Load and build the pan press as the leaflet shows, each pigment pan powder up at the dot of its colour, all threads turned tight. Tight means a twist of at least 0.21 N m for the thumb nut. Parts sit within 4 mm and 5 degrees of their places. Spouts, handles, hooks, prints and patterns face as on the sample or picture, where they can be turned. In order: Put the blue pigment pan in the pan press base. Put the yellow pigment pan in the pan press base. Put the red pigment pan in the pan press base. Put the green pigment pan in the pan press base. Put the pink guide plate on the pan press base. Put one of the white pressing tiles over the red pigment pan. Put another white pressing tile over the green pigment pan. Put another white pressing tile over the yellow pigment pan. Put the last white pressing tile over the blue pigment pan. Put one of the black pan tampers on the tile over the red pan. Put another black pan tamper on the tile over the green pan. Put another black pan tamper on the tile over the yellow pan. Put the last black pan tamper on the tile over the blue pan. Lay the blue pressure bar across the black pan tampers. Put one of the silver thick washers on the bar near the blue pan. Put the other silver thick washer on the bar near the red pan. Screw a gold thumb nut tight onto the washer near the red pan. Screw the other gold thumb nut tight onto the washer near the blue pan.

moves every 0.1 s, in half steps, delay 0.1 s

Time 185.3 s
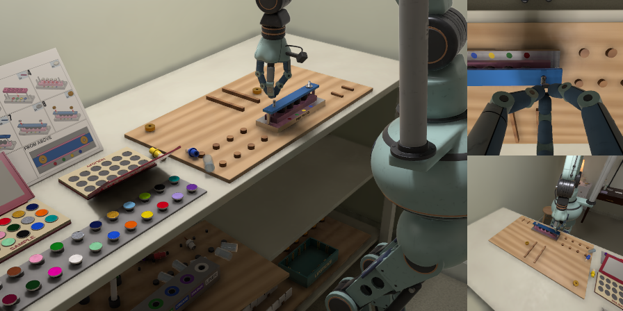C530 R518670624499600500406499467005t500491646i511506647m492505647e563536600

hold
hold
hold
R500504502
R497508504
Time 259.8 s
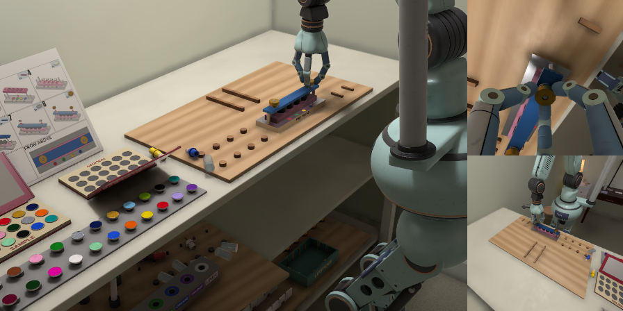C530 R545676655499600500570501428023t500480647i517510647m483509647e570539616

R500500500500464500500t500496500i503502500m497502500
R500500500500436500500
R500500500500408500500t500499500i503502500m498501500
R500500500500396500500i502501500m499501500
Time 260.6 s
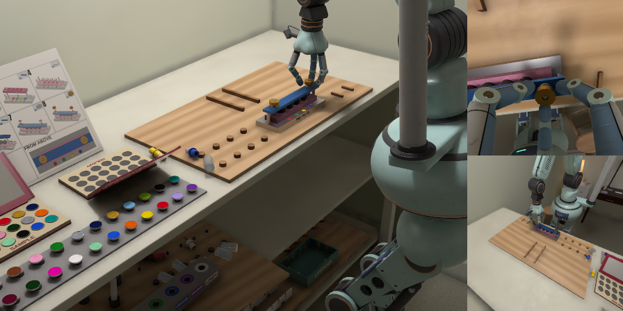C530 R545676655500600500596500528033t500476646i521513647m479512647e570539616

R500500500500394500500
R500500500500392500500
R500500500500392500500
R500500500500392500500
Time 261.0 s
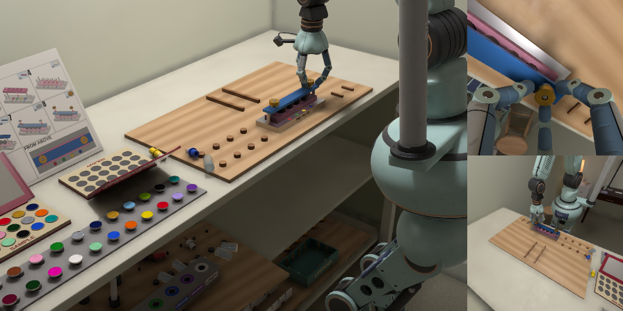C530 R545676655500600500538500593033t500475646i521513647m479512647e570539616

R500500500500394500500
R500500500500392500500
R500500500500394500500
R500500500500392500500
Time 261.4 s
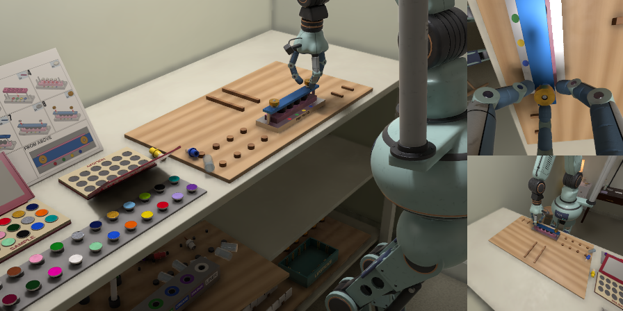C530 R545676655499600501460499592033t500475646i521513647m479512647e570539616

R500500500500394500500
R500500500500394500500
R500500500500392500500
R500500500500392500500
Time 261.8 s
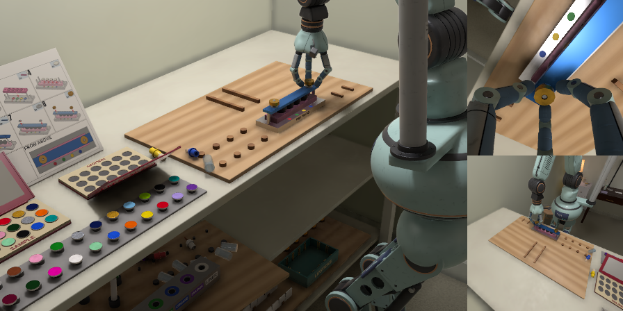C530 R545676655499600501411499545033t500475646i521513647m479512647e570539616

R500500500500392498500
R500500500500394498500
R500500500500394500500
R500500500500392500500
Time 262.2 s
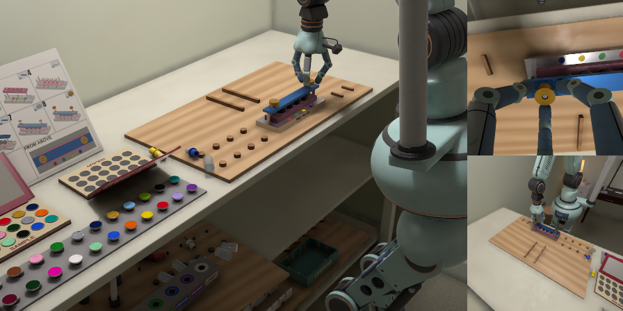C530 R545676655500600500406500467033t500475646i521513647m479512647e570539616

R500500500500392500500
R500500500500392500500
R500500500500392500500
R500500500500394500500
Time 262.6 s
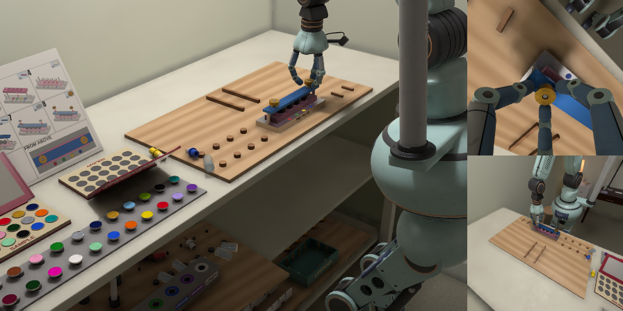C530 R545676655499600500467500406033t500475646i521513647m479512647e570539616

R500500500500400500500
R500500500500436500500
hold
hold
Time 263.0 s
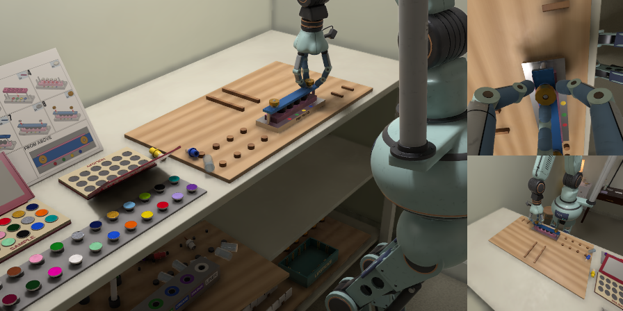C530 R545676655500600500524500403033t500475646i521513647m479512647e570539616

hold
R500500500500494500500t500510500i495496499m505497499
R500500500500490500500
R500500500500492500500t500505500i495497500m505497500
